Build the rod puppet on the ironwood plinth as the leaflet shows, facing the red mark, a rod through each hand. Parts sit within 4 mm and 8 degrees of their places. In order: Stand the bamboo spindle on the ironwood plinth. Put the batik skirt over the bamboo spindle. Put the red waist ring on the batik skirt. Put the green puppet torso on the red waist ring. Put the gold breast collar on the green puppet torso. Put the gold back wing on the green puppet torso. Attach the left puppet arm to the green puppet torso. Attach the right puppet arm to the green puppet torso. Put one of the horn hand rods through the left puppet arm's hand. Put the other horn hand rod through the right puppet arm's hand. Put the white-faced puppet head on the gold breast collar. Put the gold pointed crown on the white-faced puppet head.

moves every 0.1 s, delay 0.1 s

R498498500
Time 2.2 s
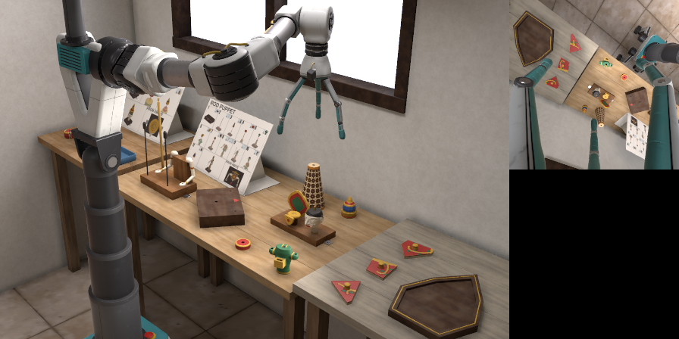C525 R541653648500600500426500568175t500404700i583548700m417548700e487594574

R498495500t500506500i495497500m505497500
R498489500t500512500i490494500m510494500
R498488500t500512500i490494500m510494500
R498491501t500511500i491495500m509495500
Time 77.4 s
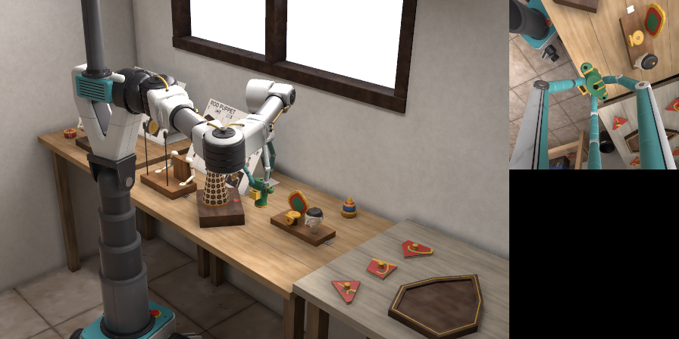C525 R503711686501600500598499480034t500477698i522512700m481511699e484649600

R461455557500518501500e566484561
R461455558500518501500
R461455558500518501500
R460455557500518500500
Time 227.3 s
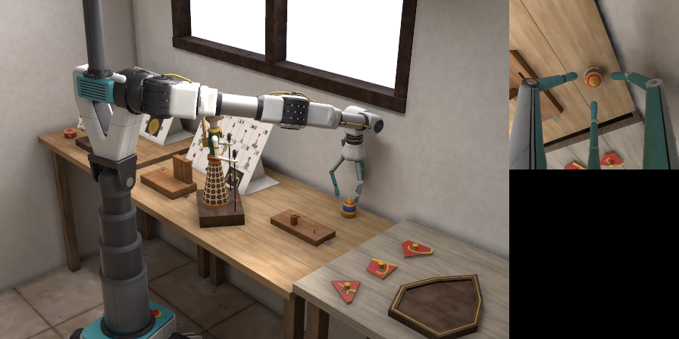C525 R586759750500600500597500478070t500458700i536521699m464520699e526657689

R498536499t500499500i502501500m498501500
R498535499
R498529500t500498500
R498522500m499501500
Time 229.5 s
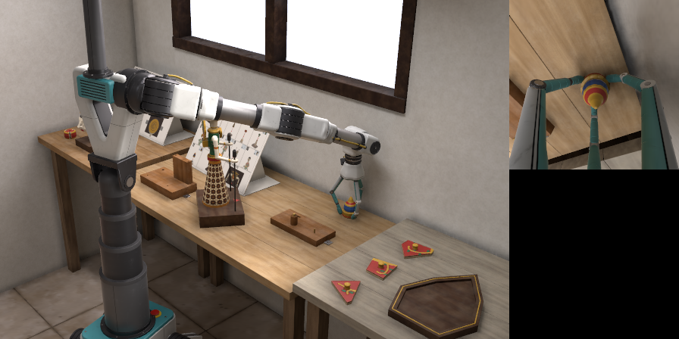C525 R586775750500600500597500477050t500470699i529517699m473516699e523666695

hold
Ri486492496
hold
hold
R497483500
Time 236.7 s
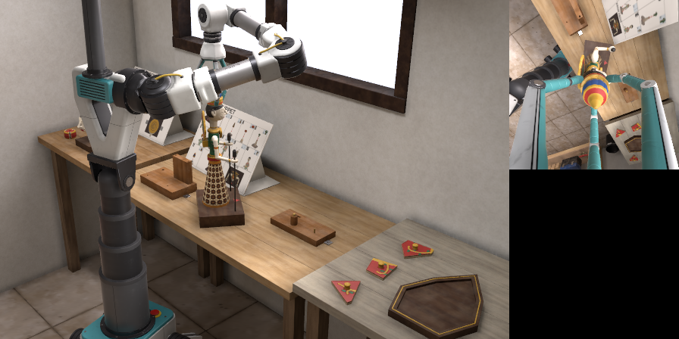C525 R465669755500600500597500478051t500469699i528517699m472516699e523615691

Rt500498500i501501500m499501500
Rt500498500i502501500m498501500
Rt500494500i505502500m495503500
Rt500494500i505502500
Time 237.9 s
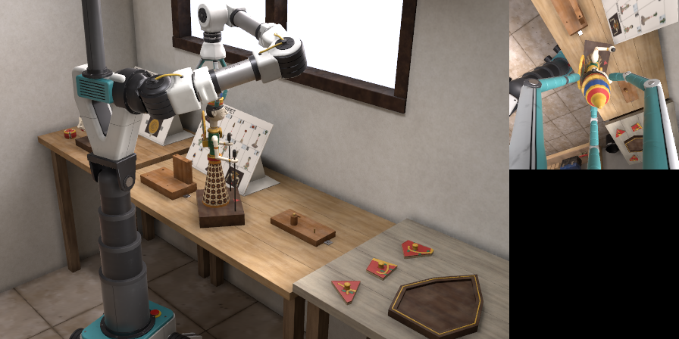C525 R465669755500600500597500478066t500461699i534520699m466519699e523615691

R502509501500508500500e502503491
R501519501500505500500
R500524500
R499521500
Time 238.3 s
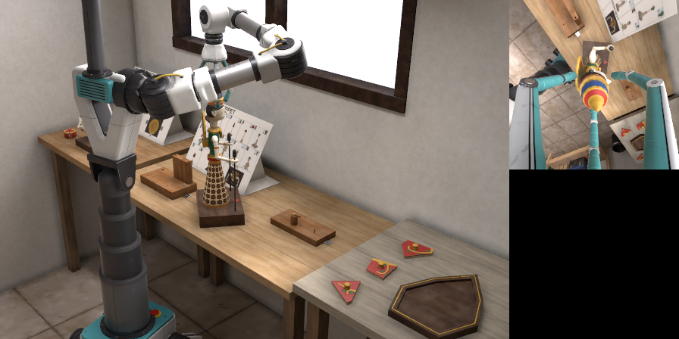C525 R466672755499600500595501470077t500455699i539522699m461522699e523615690

R499514500
hold
hold
hold
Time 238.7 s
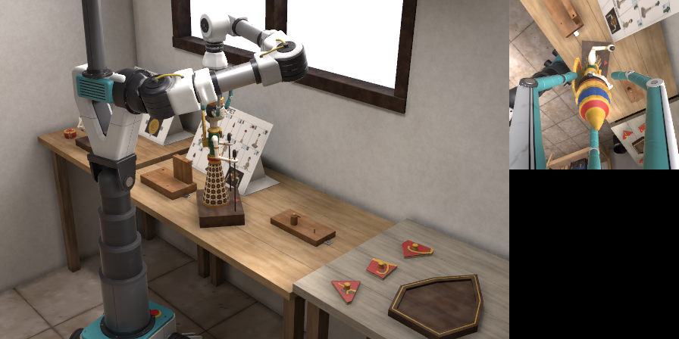C525 R466678755499600500595501469078t500454699i539522699m461522699e524617690

hold
Rt500505500i496498500m504498500
hold
Rt500505500m504498500
Rt500504500i496498500m504498500
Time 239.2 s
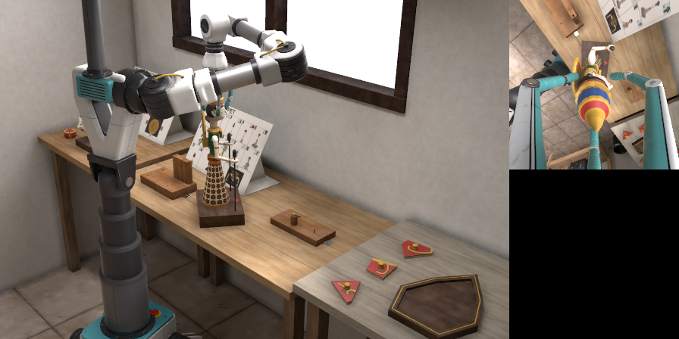C525 R466678755499600500595501470069t500459699i536521699m465520699e524618690

Rt500504500i496498500m504498500
Rt500504500i496498500m504498500
Rt500504500i496498500m504498500
Rt500504500i496498500m504498500
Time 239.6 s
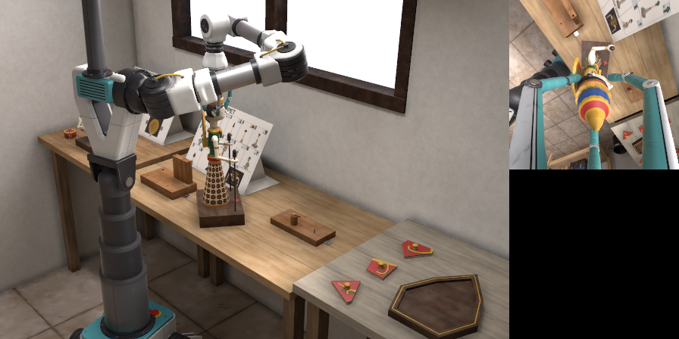C525 R466678755499600500595501469060t500464699i532519699m469518699e524618690

Rt500504500i496498500m504497500
Rt500499500i496498500m499500500
Ri497498500
Rt500504500i497498500m505496499
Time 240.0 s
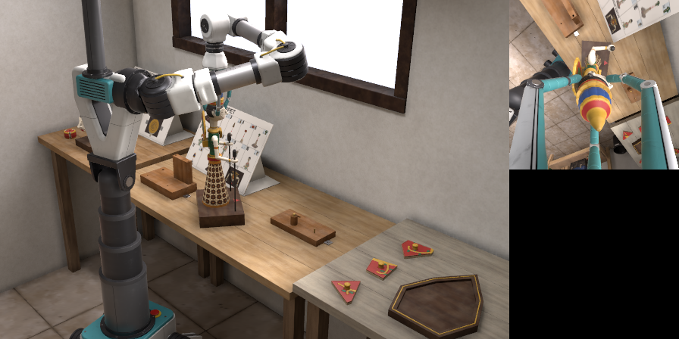C525 R466678755499600500595501470056t500465699i528517699m469518700e524618690

Rt500510498i491494497m513492497
Rt500515497i484490495m519489495
Ri483490495m518489495
Rm518488495
Ri484491496
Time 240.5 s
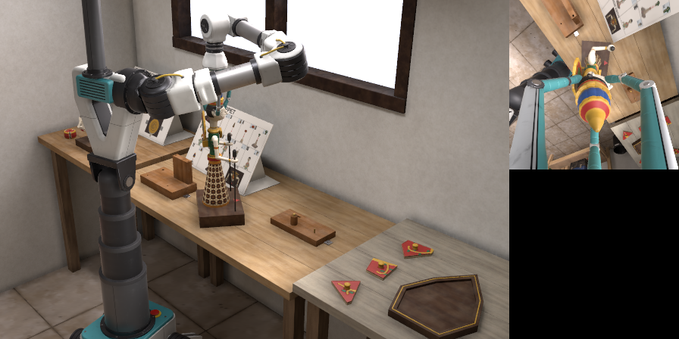C525 R466678755499600500595501470052t500467699i526515699m471518699e524618690

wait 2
R498497499500501499500
R497496500
R497496500500500498500
R497497500500499498500
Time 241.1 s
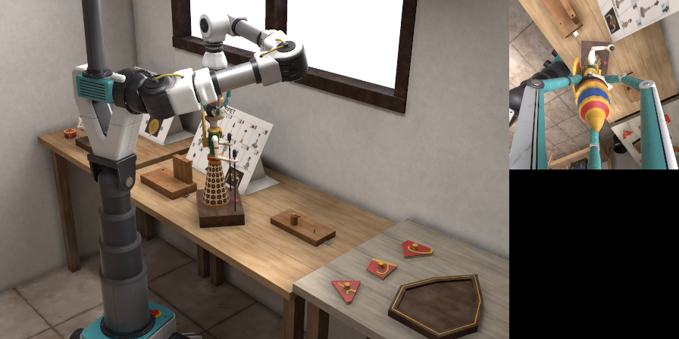C525 R466677755500600500595500469052t500467699i526515699m471518699e524617690

R497498500500499497500
hold
R497500500
R497501500500500499500
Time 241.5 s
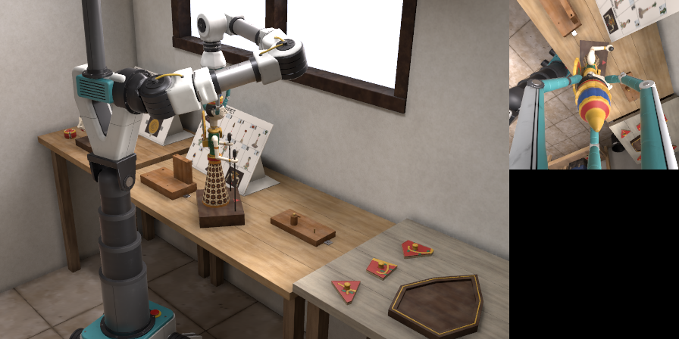C525 R466677755503600500595497470052t500467699i526515699m471518699e523616691

R498501499
hold
hold
hold
R498499500t500507499i492496498m509494498
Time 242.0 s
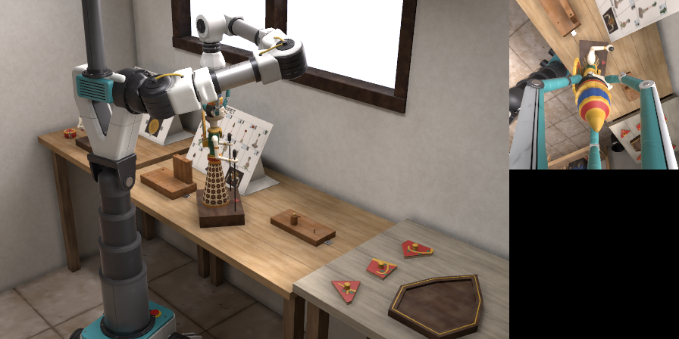C525 R466677755503600500595497470052t500467699i526515699m471518699e523616692

Rt500501500i500500501m500500501
Rt500499500i501500500m499500500
Rt500498500i501500500m499501500
Rt500498500i502501499m499501499
Rt500497500i502501500m498501500
Rt500494500i507504500m495502500
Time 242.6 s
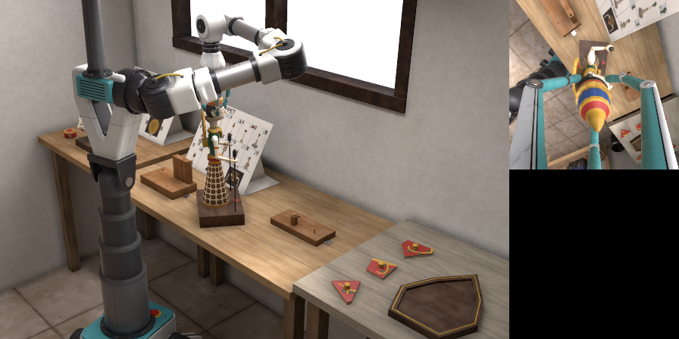C525 R466677755503600500595497470057t500464699i528516699m469519700e523616692

Ri507504500
Ri506503500
hold
hold
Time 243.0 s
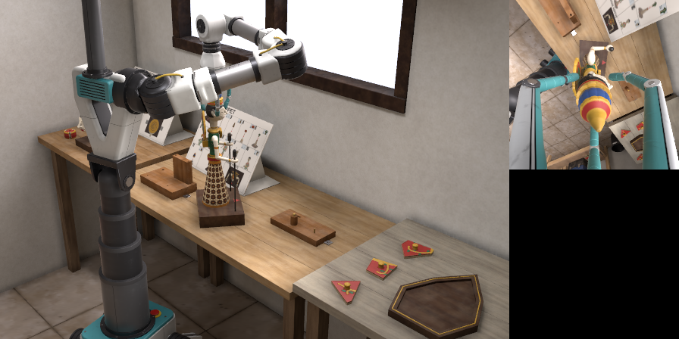C525 R466677755503600500595497470069t500459699i535520699m464521700e523616692

hold
R498484500
R499467500500500501500
R499451500e496484494
R499444499500500501500e494480494
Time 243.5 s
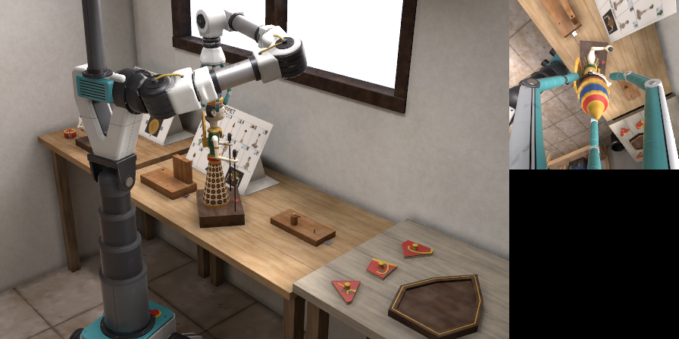C525 R466672756503600500595497470070t500459699i536520699m464521700e523615692

R498441499500500501500e493479497
R497440499500500502500e492479498
R492443494e492479498
R485448487e490475493
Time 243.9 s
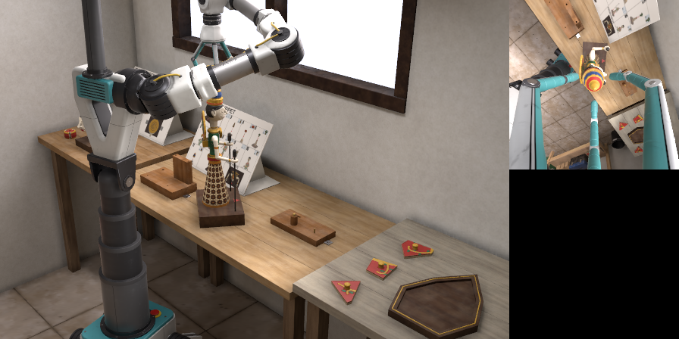C525 R466652755501600500595499470070t500459699i536520699m464521700e520607691

R475461477e490474486
R467475471e491478486
R468487472e494486488
R474493478e497493491
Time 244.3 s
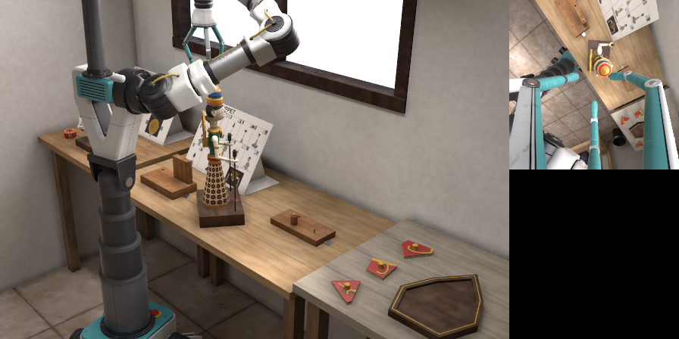C525 R458640748500600500595500470070t500459699i536521699m464521700e516598689

R484496487
hold
hold
hold
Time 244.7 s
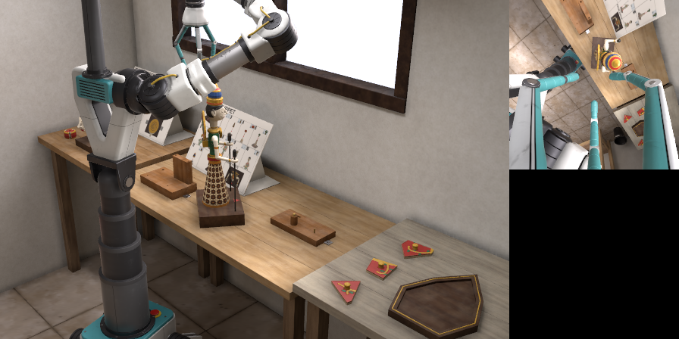C525 R453639743500600500595500470070t500459699i536521699m464521700e515595688

hold
R500485499500503501500t500505501i496498501m505497500
R505475498500508500500t500511501i491495501m510494500
R515478496500521500500t500512500i490494500m510494500
R525492494500534500500t500513500i489494500m510494500e504506473
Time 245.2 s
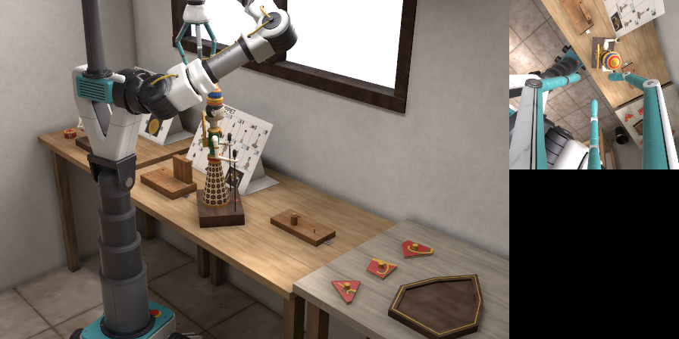C525 R454636743500600500594500467060t500464700i532518700m469518700e514595687

R533508493500543500500t500507500i494497500m505497500e508514465
R537517492500547500500t500508498i490494497m510494497e509518463
R537522491500548500500t500502500i498499500m502499500
R537525492500548499500t500502500i498499500m502499500
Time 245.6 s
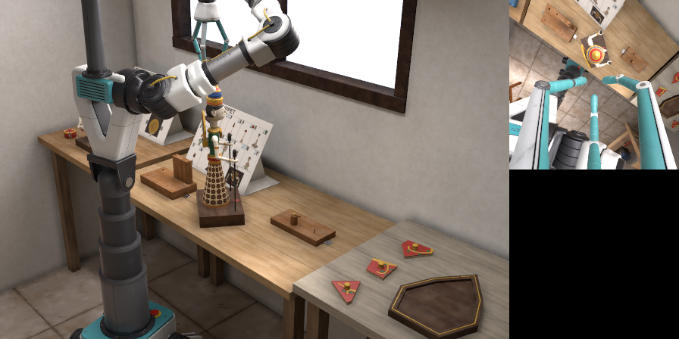C525 R466637741499600500566501425031t500478699i519511698m481511698e517599676

R536533492500548499500t500512497i487492496m513492496
R535543493500546499500t500501500i499499500m501499500
R528556494500537500500t500505499i494496499m506496499e508536470
R519566496500526500500t500494502i506504503m493504503e507536473
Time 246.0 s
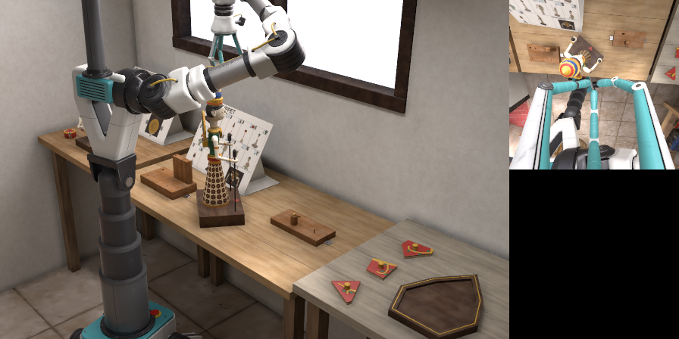C525 R477647739499600500524500403014t500486697i511506696m489506696e519606668

R509573497500514499500e506534478
R502576499e506533483
R499576499500502499500e506532485
R498574500e505530489
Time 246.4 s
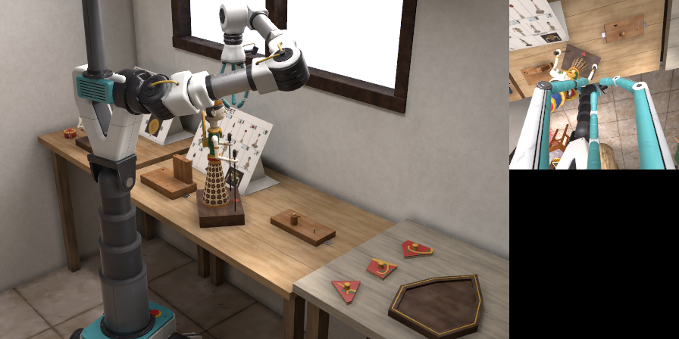C525 R482670738500600500501500400027t500480699i517510699m482510699e522616662

R498566499i501500500e504526490
R498557499e503523491
R498543499e501517494
R498531500e501513494
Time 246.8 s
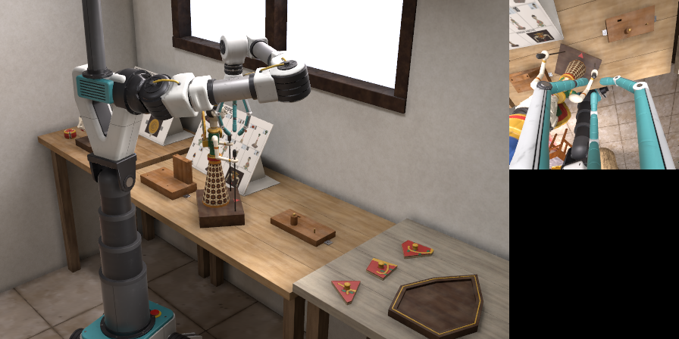C525 R482693738500600500500500400028t500480699i518510699m482510699e524624661

R498518500e500507494
Re500506493
hold
hold
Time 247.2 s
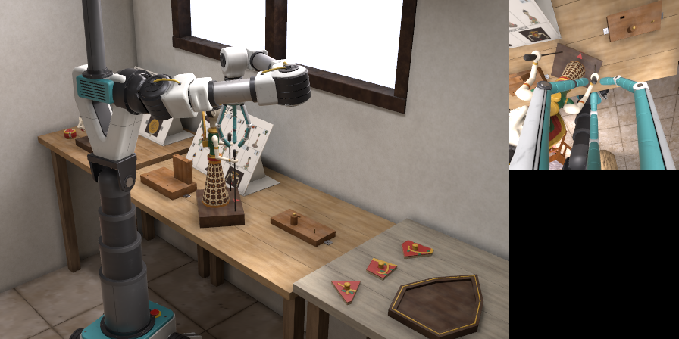C525 R482702738500600500500500400028t500480699i518510699m482510699e524627661

hold
R498509500
R498519500
R499524499
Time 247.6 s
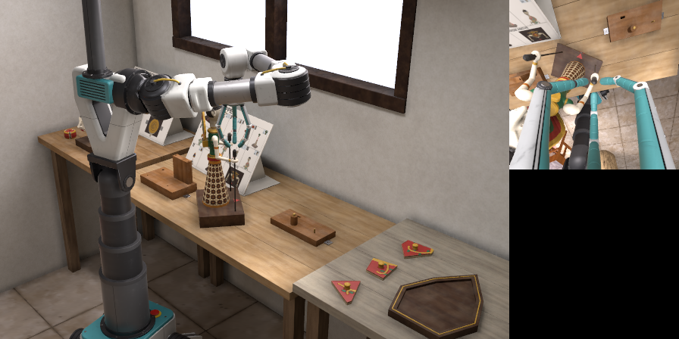C525 R482703738500600500500500400028t500480699i518510699m482510699e524627660

R499522500
R499513500
R498506500
hold
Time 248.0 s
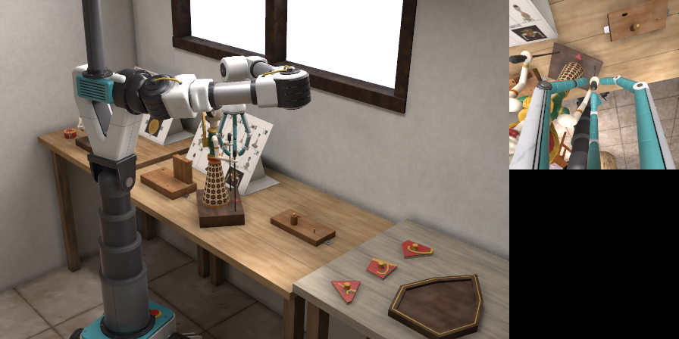C525 R482711738500600500500500400028t500480699i518510699m482510699e524629661

hold
hold
Rt500509500i491495500m509495500
hold
Rt500509500i491495500m509495500
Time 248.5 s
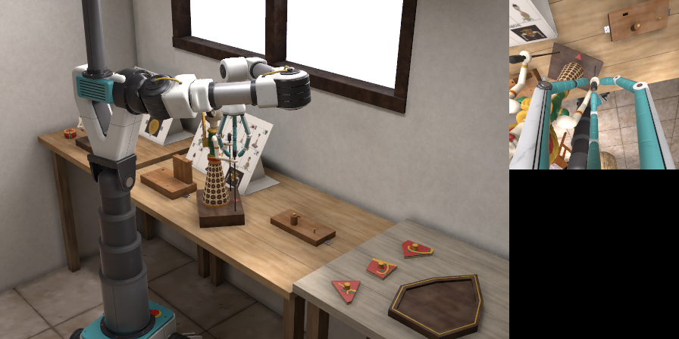C525 R482711738500600500500500400024t500482699i516509700m484509699e524630661

Rt500504500i496498500
Rt500507500i494497499m506497499
Rt500509499i491495498m509495498
Rt500511498i489494497m511493497
Rt500511497i487491496m513491496
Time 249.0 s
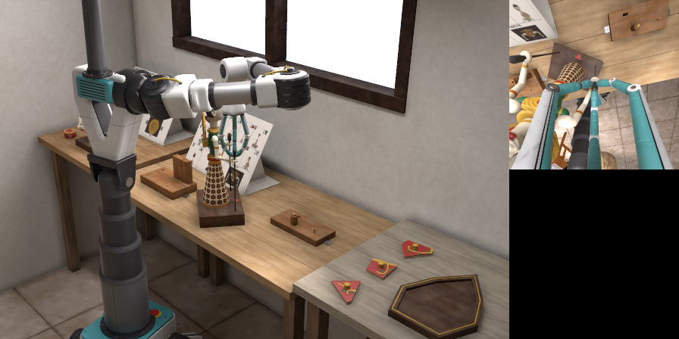C525 R482711738500600500500500400010t500490701i510507701m490506701e524630661

Rt500512495i485490493m514490494
Rt500510495i486489494m514489494
hold
hold
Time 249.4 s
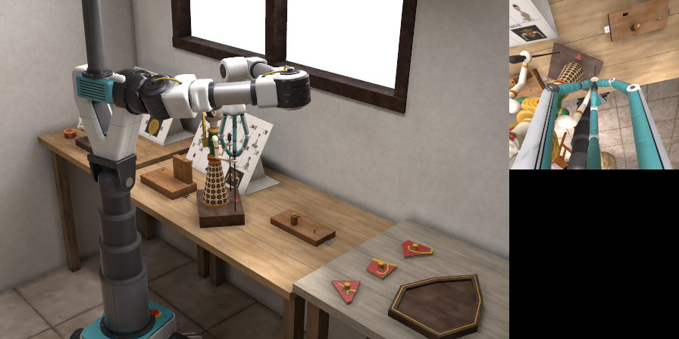C525 R482711738500600500500500400009t500490700i510505701m490505701e524630661

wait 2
R498499498
R497499496
R497499494
R497499494
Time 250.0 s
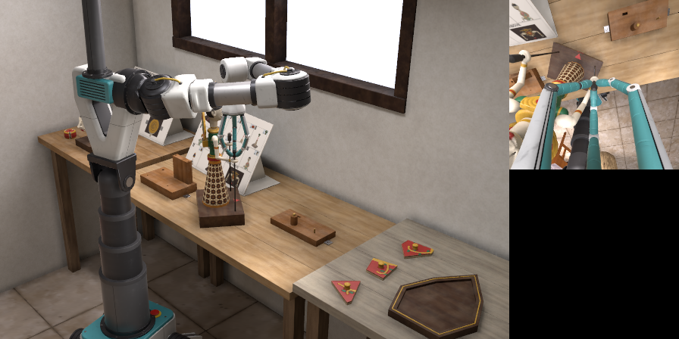C525 R482711737500600500500500400009t500489700i510505701m490505701e524630660

R497499496
hold
hold
hold
